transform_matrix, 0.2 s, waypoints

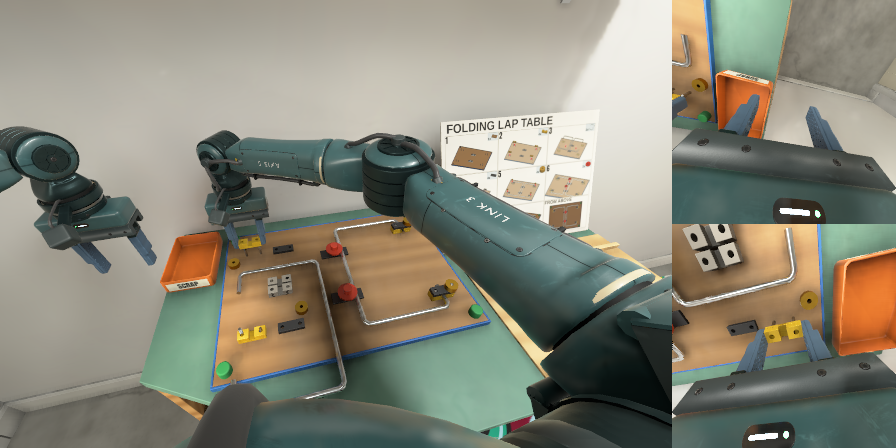R 561 23 60, -1 0 -100, 9 100 0, 47. L 522 232 110, 0 -1 -100, 9 100 -1, 66. Base. Head -19 41. Camera 109 -27 468, 71 -24 -66, -32 -95 0
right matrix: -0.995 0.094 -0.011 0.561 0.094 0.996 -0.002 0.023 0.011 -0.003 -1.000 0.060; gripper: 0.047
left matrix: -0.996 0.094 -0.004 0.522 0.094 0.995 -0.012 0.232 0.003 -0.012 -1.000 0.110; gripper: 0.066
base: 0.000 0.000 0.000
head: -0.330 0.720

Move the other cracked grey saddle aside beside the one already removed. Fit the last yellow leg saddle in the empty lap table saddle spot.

right matrix: -0.995 0.094 -0.011 0.560 0.094 0.996 -0.002 0.022 0.010 -0.003 -1.000 0.059; gripper: 0.041
left matrix: -0.996 0.094 -0.004 0.522 0.094 0.995 -0.012 0.232 0.003 -0.012 -1.000 0.109
